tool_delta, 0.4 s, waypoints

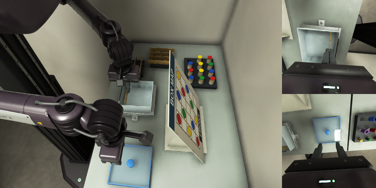R -94 566 203, -1 100 0, -11 0 -99, 46. L -90 628 488, 0 100 0, -99 0 11, 0. Base. Camera 708, -4 80 59, 100 5 0

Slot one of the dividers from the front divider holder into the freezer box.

R500500500 L500500526500500500499 B500500500
